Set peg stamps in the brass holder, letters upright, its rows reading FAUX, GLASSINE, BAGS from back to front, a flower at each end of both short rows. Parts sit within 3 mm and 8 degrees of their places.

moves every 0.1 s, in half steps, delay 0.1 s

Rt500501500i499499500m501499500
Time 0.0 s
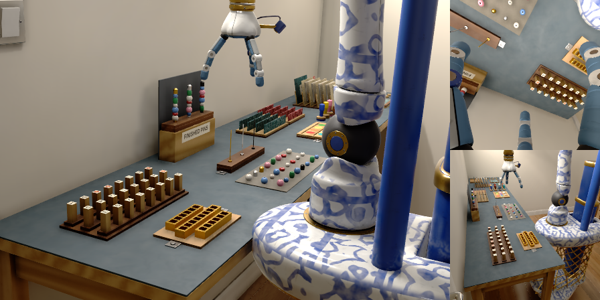C515 R510549584500600500455500411142t500418647i571541647m429541647e562483522

Rt500502500i495497501m505497501
Rt500521506i480489506m520489506
Rt500529507i480489505m520489505
Rt500527505i480489503m520489503
Rt500517501i480488501m520488501
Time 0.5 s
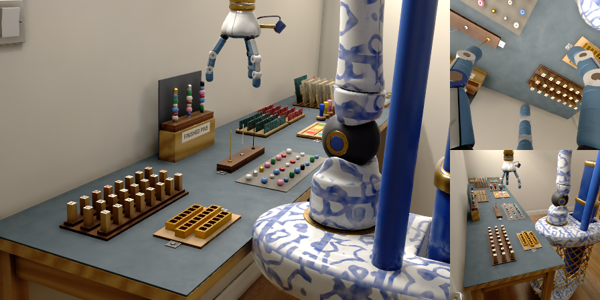C515 R510549584500600500455501411104t500442653i553531652m447531652e562483522

Rt500511500i480488500m520488500
Rt500509498i481489498m519489498
Rt500510497i483490497m517490497
Rt500511496i484491497m516491497
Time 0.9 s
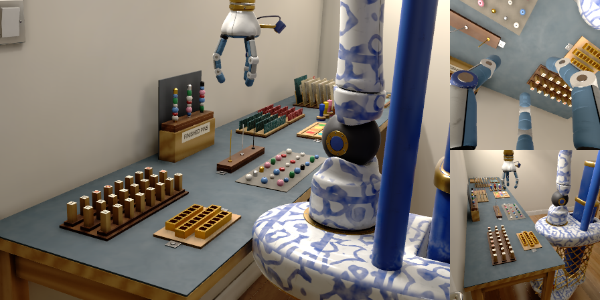C515 R510549584500600500455501411057t500458652i529517651m471517651e562483522

Rt500512495i486492497m514492497
Ri487493497m513493497
Ri491495498m509495498
hold
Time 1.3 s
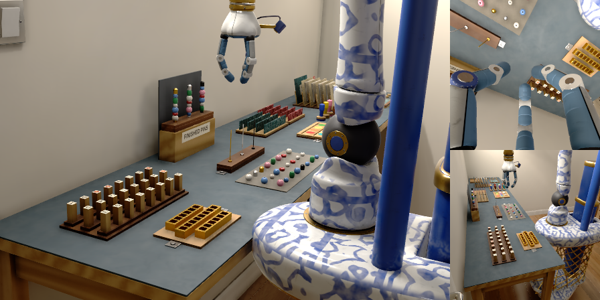C515 R510549584500600500455501411022t500471647i512507648m488507648e562483522

B495500500
B483500500
B471500500
B468500500
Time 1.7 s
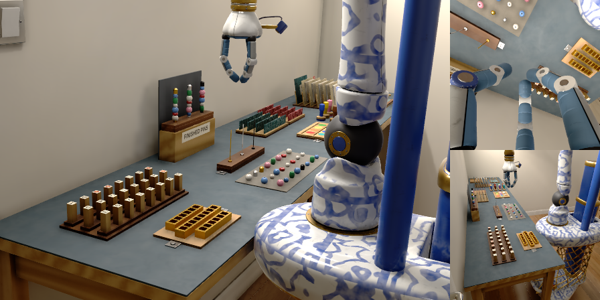C515 R514549582501600500455501411017t500472647i509505647m491505647e568483519

B477500500
hold
hold
hold
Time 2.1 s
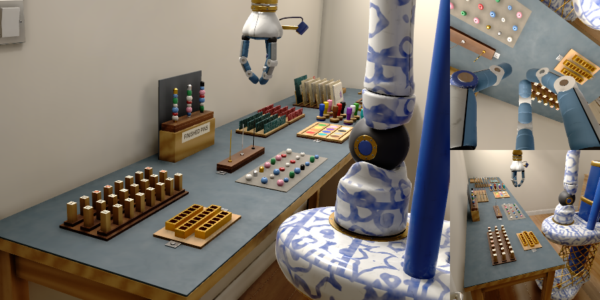C515 R522549579500600500455501411017t500472647i509505647m491505647e574483517

hold
hold
hold
R500496500
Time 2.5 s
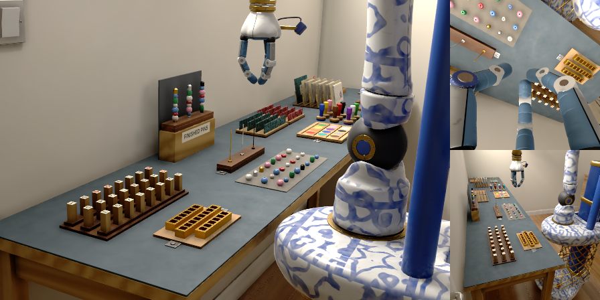C515 R521549579500600500455501411017t500472647i509505647m491505647e574483517

R500486500e500486500
R500472500e500470500
R500458500e500460500
R500448500e500458500
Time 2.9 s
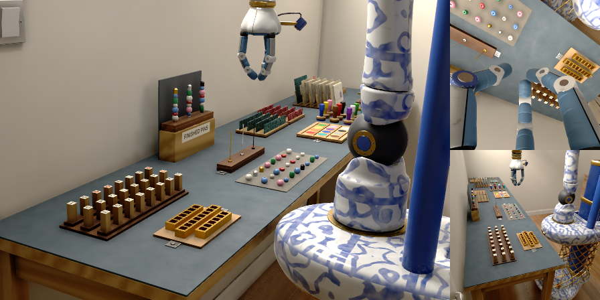C515 R521545579500600500455501411017t500472647i509505647m491505647e574478517

R500448500e500458500
R500458500e500460500
R500462500e500460500
R500464500e500460500
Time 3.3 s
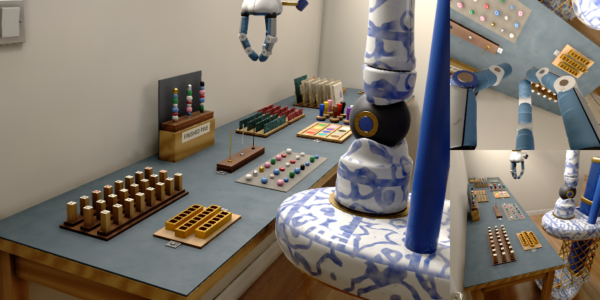C515 R521534579500600500455501411017t500472647i509505647m491505647e574469517

R500472500e500460500
R500486500e500474500
hold
hold
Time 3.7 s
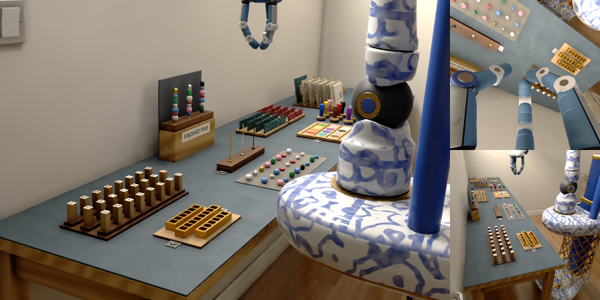C515 R521529579500600500455500411017t500472647i509505647m491505647e574463517

hold
hold
R482512500500506500500
R461528497500516500500
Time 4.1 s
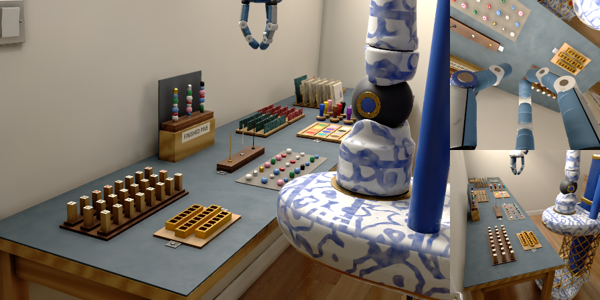C515 R520530579500600500454501411017t500472647i509505647m491505647e573463517

R436546496500530500500
R420556497500542500500
R413562496500550500500
R413564496501556502500
